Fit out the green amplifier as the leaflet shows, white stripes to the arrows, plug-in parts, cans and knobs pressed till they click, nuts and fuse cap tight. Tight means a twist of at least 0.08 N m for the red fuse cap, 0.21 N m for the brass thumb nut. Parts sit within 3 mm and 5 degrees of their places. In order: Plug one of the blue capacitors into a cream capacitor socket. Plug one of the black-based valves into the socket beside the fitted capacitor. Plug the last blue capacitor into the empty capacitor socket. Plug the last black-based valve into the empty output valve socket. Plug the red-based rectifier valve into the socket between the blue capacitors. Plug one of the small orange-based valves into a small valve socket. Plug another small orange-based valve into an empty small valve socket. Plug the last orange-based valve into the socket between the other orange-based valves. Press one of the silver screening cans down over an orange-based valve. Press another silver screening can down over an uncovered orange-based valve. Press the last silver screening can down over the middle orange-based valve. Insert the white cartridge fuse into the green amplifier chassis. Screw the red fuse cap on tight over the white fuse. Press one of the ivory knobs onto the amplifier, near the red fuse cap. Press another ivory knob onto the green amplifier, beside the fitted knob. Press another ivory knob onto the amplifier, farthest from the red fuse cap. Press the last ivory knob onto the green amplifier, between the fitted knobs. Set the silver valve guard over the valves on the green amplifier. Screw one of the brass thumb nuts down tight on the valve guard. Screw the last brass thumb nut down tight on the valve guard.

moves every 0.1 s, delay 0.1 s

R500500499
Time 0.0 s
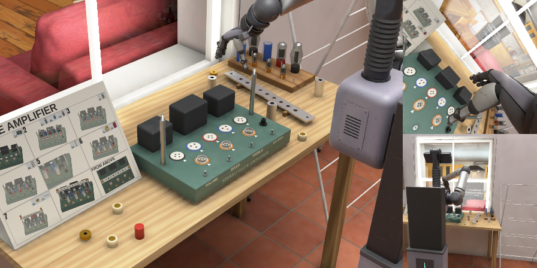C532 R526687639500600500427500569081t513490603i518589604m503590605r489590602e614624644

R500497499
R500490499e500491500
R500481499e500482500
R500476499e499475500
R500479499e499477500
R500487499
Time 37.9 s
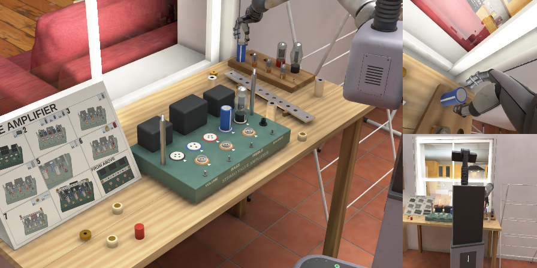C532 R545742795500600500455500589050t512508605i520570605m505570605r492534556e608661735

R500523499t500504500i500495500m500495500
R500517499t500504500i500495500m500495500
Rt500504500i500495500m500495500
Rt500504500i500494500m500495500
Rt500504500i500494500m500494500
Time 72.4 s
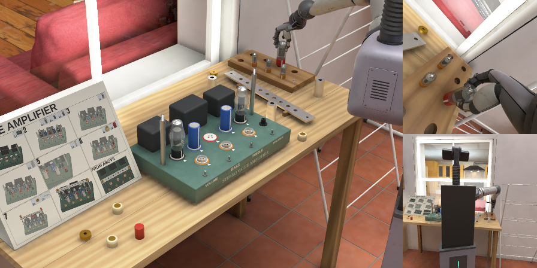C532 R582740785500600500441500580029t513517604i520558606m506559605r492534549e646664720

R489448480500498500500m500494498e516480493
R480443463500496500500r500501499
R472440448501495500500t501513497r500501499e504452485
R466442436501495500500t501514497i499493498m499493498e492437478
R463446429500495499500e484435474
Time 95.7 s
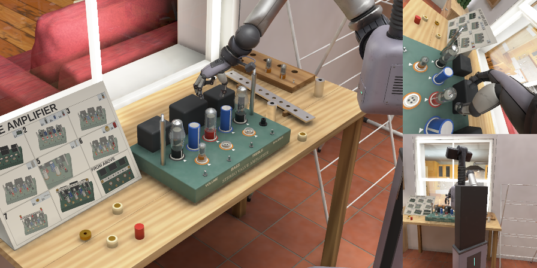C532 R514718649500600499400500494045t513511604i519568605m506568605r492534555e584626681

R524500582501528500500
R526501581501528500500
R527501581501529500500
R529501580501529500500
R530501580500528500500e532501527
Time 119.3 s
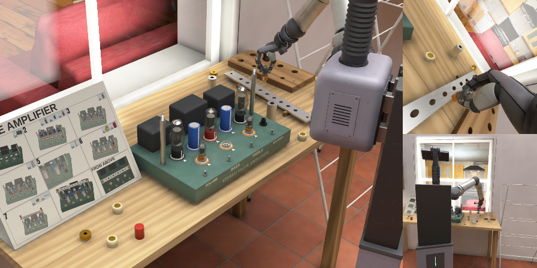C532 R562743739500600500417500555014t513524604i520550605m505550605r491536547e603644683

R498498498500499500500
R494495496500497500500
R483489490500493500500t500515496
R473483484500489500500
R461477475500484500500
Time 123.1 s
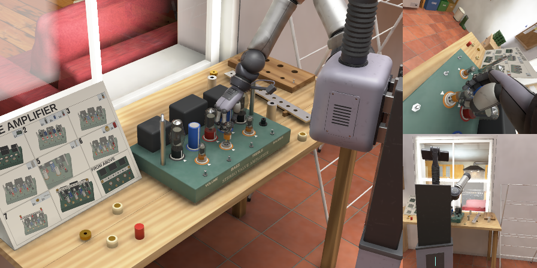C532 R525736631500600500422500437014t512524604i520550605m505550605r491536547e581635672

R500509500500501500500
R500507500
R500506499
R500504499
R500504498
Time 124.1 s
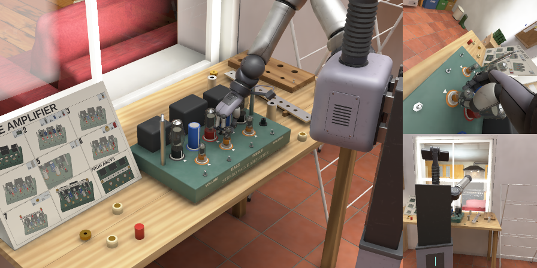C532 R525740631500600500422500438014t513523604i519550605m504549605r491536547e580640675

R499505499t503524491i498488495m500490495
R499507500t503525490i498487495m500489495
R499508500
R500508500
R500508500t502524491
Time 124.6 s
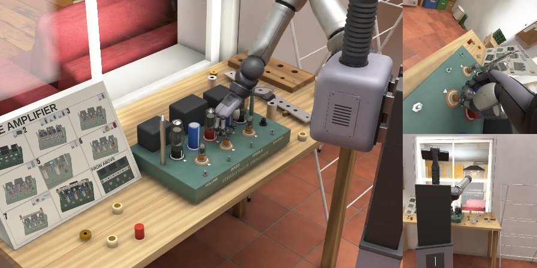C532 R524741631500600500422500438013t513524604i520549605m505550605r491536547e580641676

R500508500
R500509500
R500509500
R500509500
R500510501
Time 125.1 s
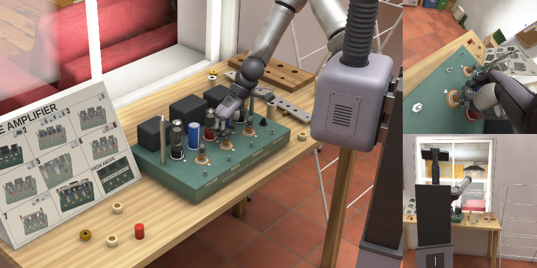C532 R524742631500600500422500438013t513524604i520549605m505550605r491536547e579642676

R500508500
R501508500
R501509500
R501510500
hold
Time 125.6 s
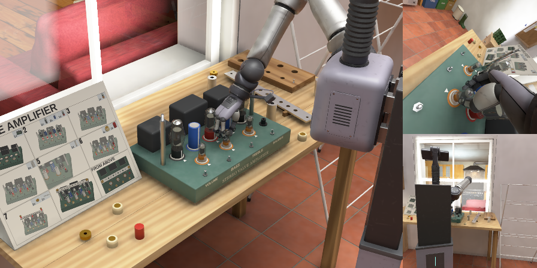C532 R524743631499600500422500438013t512524604i520549605m505550605r491536547e579643677

hold
hold
R501504500t501513497i499494498m500494498
R501498500t500501500i500500501m500499500
R500494500t500499500i500501500m500501500
R500490500t500498500i500502500m500503500
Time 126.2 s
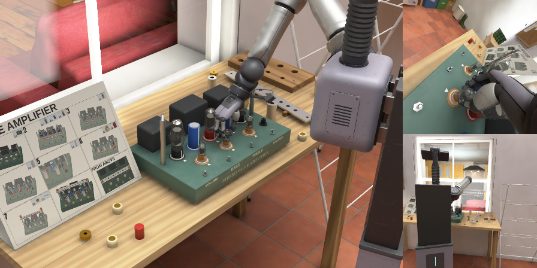C532 R524743631500600500422500438015t512523604i520550606m505550605r491536547e579643677

R501479499t500497499i500503499m500504499
R501466499t500493500i500510500m500509500r500499502
R499455503t500486500i499519499m500517500r500499504
R496448511t500485501i499519500m500518501r500499504
R493449528500502500500t500490500r501499505
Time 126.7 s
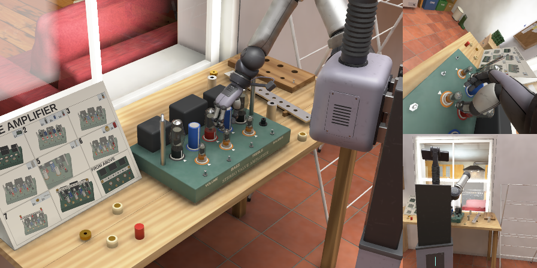C532 R524729632500600500422500437046t512509604i520568605m505568605r491535551e583627665

R490453547500503500500i500505500r501499504e512463456
R490466565500504500500r500499503e507480474
R493478577500505500500
R501489579500505499500r500500501
R510496577500506499500
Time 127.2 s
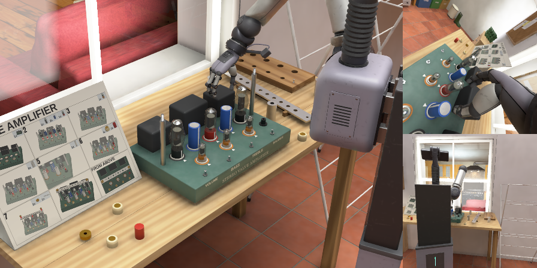C532 R521716654499600500419499441056t512505604i520573605m505573606r491534555e586618655

R521499570501505499500e509509518
R530500564501506500500e515508517
R541500555501505500500e522505515
R551501548501506500500e529503513
R562508540501505500500e534503513
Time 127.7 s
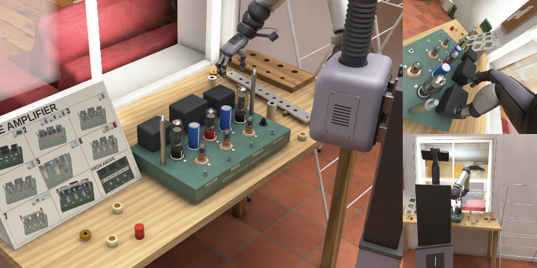C532 R531716682500600500415500448056t512505604i520573605m505573606r492534555e591621662

R569517533500505500500e528504510
R570531524500505499500e514507510
R565542517500504499500e498512513
R549549510501503499500e492519519
R533552505e495526526
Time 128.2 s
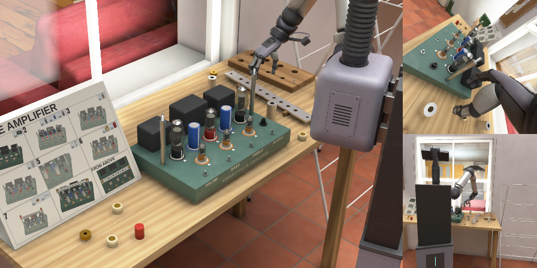C532 R558726694500600500411499454056t512505604i520573605m505573606r492534555e600624667

R517550502e500530528
R508545500500501500500e503531526
R502533499
R500521499
hold
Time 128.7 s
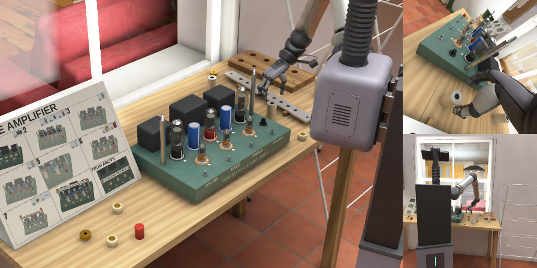C532 R565744695500600500411499455056t512505604i520573605m505573606r492534555e599635677

hold
hold
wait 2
R499506499t501506500i500495500m501495499
R499512499
R500520499t500506500i500495500m500495500
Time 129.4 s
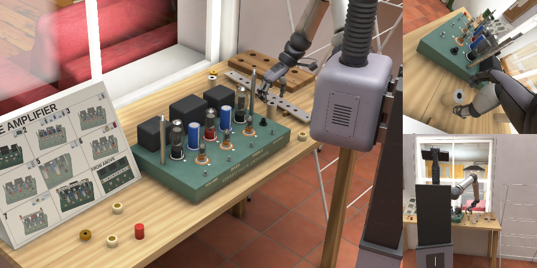C532 R564746695500600500411500455054t512506604i520572605m505572605r492534555e600637678

R500524499t500505500i500495500m500495500
R500521499t500504500i500495500m500495500
R500515499t500504500i500495500m500495500
R500508499t500504500i500495500m500495500
Rt500504500i500495500m500495500
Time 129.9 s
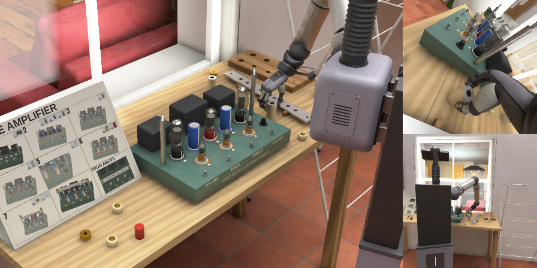C532 R564755695500600500411500455038t513514604i520564605m505564605r492534555e601644682

Rt500504500i500495500m500495500
Rt500504500i500495500m500495500
Rt500499500i500495500m500495500
Rt500502500i500499500m500499500
Rt501509499i500497499m500498499r500500499
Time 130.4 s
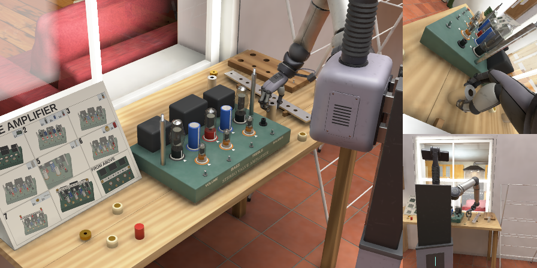C532 R564756695500600500411500455029t513516604i520557606m505557606r492534555e601644683

Rt501515497i499496498m500496498r500500497
Rt501515496i499494498m500494497
Rt501515496i499492498m500492497
Rt501514497r500500498
Rr500500498
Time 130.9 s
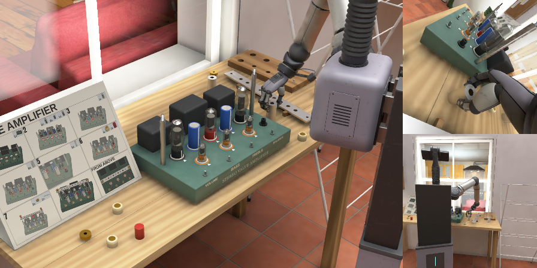C532 R564756695500600500411500455026t513519604i520557605m506557605r492534552e601645683

R499497499r500500498
R499494499
R500485493500499499500m499493498r500500498
R501472483500498499500
R500458466501495500500e498458473
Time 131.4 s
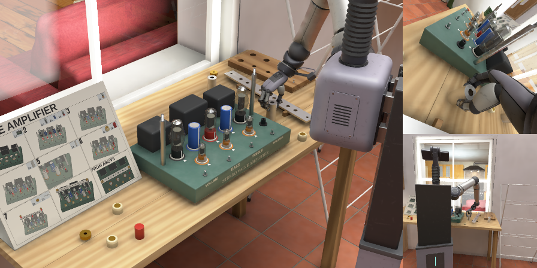C532 R564754694500600500411500455026t513518604i520557605m506557605r492534550e601643682

R498448445500492500500r500501498
R492443430500488500500
R485441422500486500500
R475446424500485500500e491454441
R464455432500484500500t500515497r500501500
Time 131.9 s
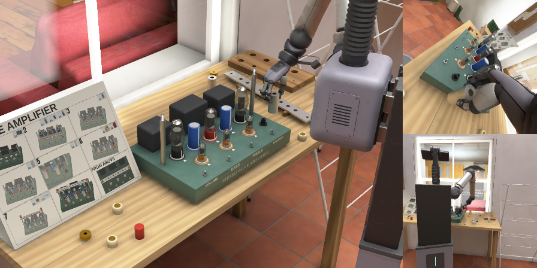C532 R561732671500600501418500443026t513519604i520557605m505557605r492535547e600619661

R457469444499485499500
R454483458499487499500
R461494471499490500500
R471500483499493500500
R483501491
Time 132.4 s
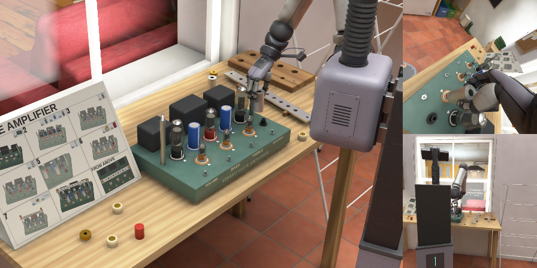C532 R545722652501600501430501429026t512519605i520557605m505557605r492536547e591615652

hold
hold
R499499498
hold
hold
hold
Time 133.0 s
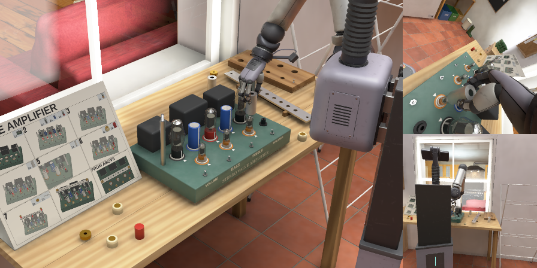C532 R542722650500600500431500427026t512519605i520557605m505557605r492536547e590615652

hold
R500503499
R500507499e496504505
R500515500e493509513
R499522500e492515520
R499529499e492520528
R500532499e493524530
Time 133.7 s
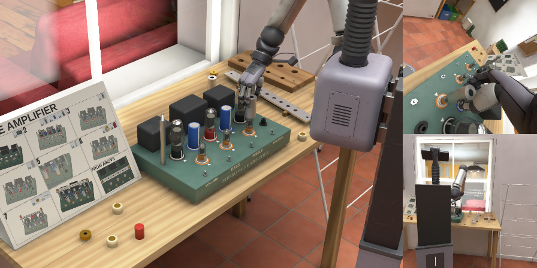C532 R542726650500600500431500427026t512519605i520557605m505557605r492536547e588618655

R500528499e494522526
R500521499
R500511499
hold
hold
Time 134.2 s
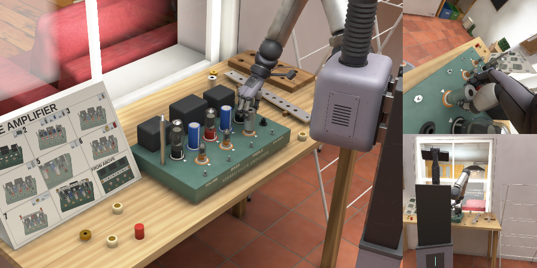C532 R542737650501600500431500427026t512519605i520557605m505557605r492536547e586626665

hold
R500500499
hold
R500501499
R500501499
R500502499
R500502499
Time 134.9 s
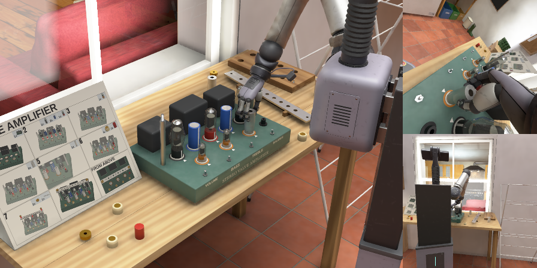C532 R542738650500600500431500427026t512519605i520557605m505557605r492536547e586626666

R500503499
R500503499
R500503499
R500503499
R500503499
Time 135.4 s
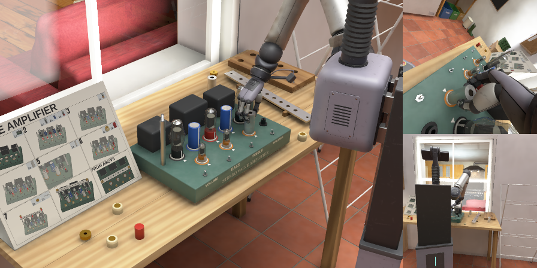C532 R542739650500600500431500427026t512519605i520557605m505557605r492536547e586627667

hold
R500501499
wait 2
R500502499t503525492i498488497m500488496
R500504499t505537483i497481493m500482492
R500506499t505540480i497480492m499481491
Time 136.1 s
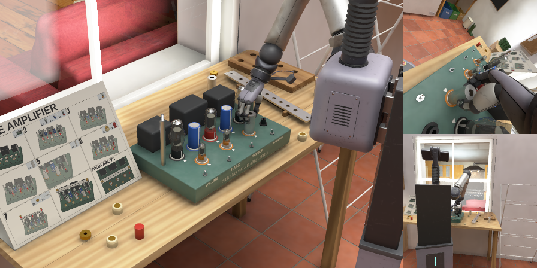C532 R542740650500600500431500427025t513519604i520556605m506557605r492536547e586628668

R500506499t505540480i497479492m499480491
R500507500
hold
R500507500
hold
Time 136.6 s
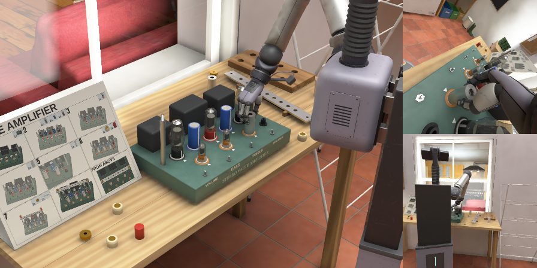C532 R542740650500600500431500427024t513520604i519556605m508557605r492536547e586629669

R500507499
hold
hold
R501508500
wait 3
R501501500t502522494i499489497m498490497
R501496500t500501500i500499500m500499500
R501492500t500499500i500501500m500501500
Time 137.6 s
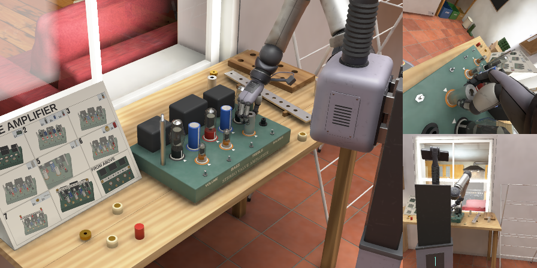C532 R542740650500600500431500427025t512519604i520556605m507557605r492536547e586629669

R502487500t500498500i499503500m501502500
R507476503500502500500t500497500i499503500m501503500
R514467507500503500500t500493500i499507500m500507500r500499502
R527465517500507500500t501487500i500516499m499515499r500499504e525470472
R540470528500510500500t501490500i500516499m499514499r500499504e531474475
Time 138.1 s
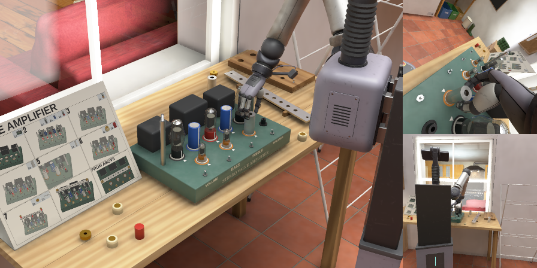C532 R545733652500600500430500429040t512513605i519564606m508565605r492535548e591621661

R550481538500513500500i500508500m498507500r500499505e533483484
R555491545500514500500i501500500m498500500r500499504e529492493
R557497550500515500500i500497500e511497497
R557500555500515499500r500500502e498502503
R556504559501515499500t500501500i500499500e497509513
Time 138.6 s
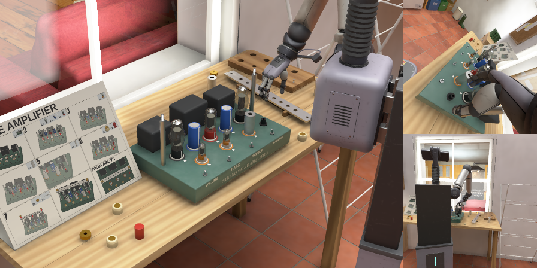C532 R565726669499600499418499443058t513504605i520574605m506574605r492534554e600617657

R554509564501515499500e498517525
R554516568501515499500e501527535
R553521572500516499500e506535541
R551524575500516499500e514541543
R550525578501516499500e521547543
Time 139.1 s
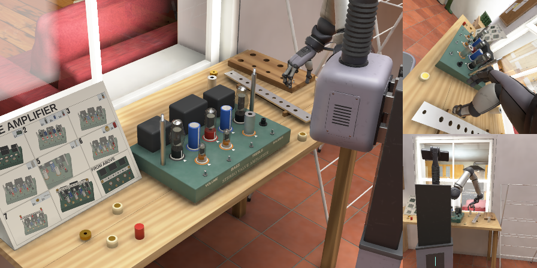C532 R587731696499600499407499462056t513505605i520574605m505574605r492534555e602627671

R548526581501515499500e525554541
R546526582501515499500e528560538
R540525576501514500500e528562532
R533523566501512500500
R523517547501509500500
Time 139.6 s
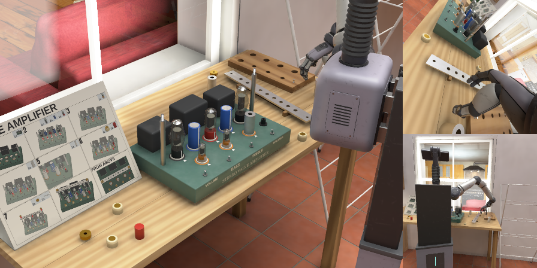C532 R606742728500600499402500482056t513505605i520574605m505574605r492534555e612650685

R514510529
R506504514
hold
R499500501501501500500
hold
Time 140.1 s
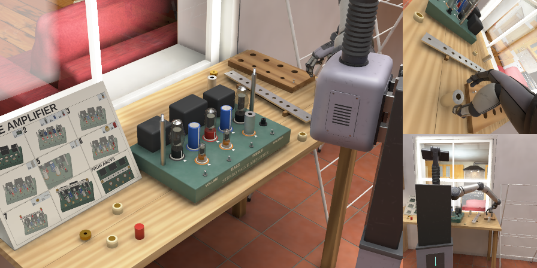C532 R611745738500600499401500488056t513505605i520574605m505574605r492534555e616658687

hold
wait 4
R499500500
hold
hold
hold
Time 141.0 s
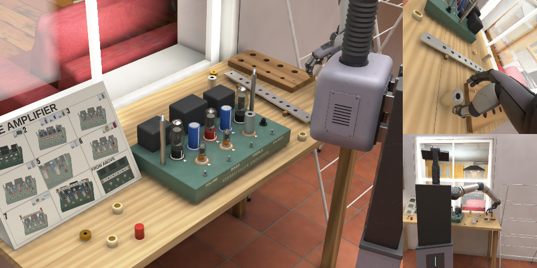C532 R611746738500600500401500488056t513505605i520574605m505574605r492534555e616658687

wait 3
R500505498t500505500i500494500m500495500
R501511497
R501519497t500505500i500494500m500495500
R501523498t500504500i500495500m500495500
R500521498t500504500i500495500m500495500
